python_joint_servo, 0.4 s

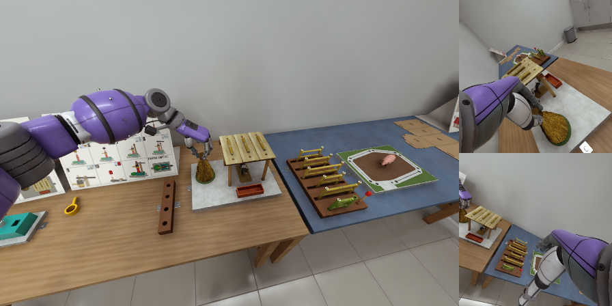R joints -4 83 91 121 102 -115 27, 274 -400 471, 0 0 -100, 100 0 0, 96, tips 15 -12 123, 21 106 124, 4 106 125, -13 107 122. L joints 102 37 -87 73 118 -63 -63, 547 103 151, -2 -4 -100, -2 100 -4, 7, tips 15 -33 124, 25 -55 126, 6 -56 125, -11 -43 56. Torso joints 460. Base. Head 0 45. Camera 154 0 550, 71 0 -70, 0 -100 0
right.servo_j([-0.066, 1.444, 1.586, 2.114, 1.782, -2.003, 0.465])
right.gripper.move(0.096)
right.move_thumb(0.015, -0.012, 0.123)
right.move_index(0.021, 0.106, 0.124)
right.move_middle(0.004, 0.106, 0.125)
right.move_ring(-0.013, 0.107, 0.122)
left.servo_j([1.773, 0.653, -1.525, 1.277, 2.059, -1.103, -1.098])
left.gripper.move(0.007)
left.move_thumb(0.015, -0.033, 0.124)
left.move_index(0.025, -0.055, 0.126)
left.move_middle(0.006, -0.056, 0.125)
left.move_ring(-0.011, -0.043, 0.056)
torso.move(0.460)
base.move(0.000, 0.000, 0.000)
head.move(0.001, 0.780)

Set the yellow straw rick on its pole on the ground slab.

left.servo_j([1.772, 0.654, -1.526, 1.278, 2.058, -1.102, -1.098])
left.gripper.move(0.015)
left.move_thumb(0.015, -0.029, 0.124)
left.move_index(0.025, -0.061, 0.126)
left.move_middle(0.006, -0.062, 0.125)
left.move_ring(-0.011, -0.042, 0.056)
